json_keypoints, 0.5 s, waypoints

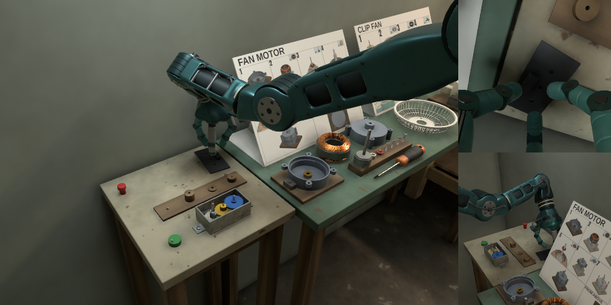R 614 -5 54, 5 -1 -100, 27 96 0, 33, tips 0 -25 153, 21 12 153, -21 12 152. Base. Camera -24 519 606, 61 -55 -57, -68 -74 -1
{"arm": {"points": [607.9, -3.2, 173.4, 607.2, -30.1, 53.5, 621.5, 20.9, 53.7], "thumb": [0.0, -24.9, 152.6], "index": [21.4, 12.3, 152.5], "middle": [-21.4, 12.3, 152.3]}, "base": [0.0, 0.0, 0.000]}

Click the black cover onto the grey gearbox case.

{"arm": {"points": [609.8, -2.9, 144.0, 609.1, -29.8, 24.0, 623.4, 21.3, 24.2], "thumb": [0.0, -25.1, 152.3], "index": [21.5, 12.4, 152.5], "middle": [-21.5, 12.4, 152.2]}, "base": [-0.1, 0.0, 0.000]}
